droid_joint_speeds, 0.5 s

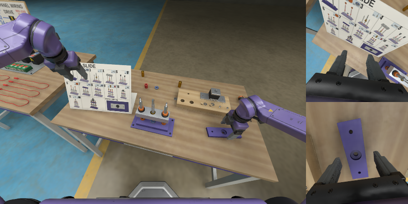R joints 134 82 30 114 63 87 96, 421 -405 51, 0 -1 -100, -100 4 0, 82. L joints 148 57 46 101 77 94 16, 546 331 315, 34 6 -94, 18 -98 0, 51. Torso joints 684. Base. Head 0 50. Camera 127 0 636, 64 0 -77, 0 -100 0

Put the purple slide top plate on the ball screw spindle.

[-0.08, -0.05, 0.00, -0.05, 0.07, -0.13, 0.05, 0.12, 0.00, 0.00, 0.00, 0.00, 0.00, 0.00, 0.00, 0.46, 0.000, 0.000, 0.000, 0.000, 0.00, 0.00]
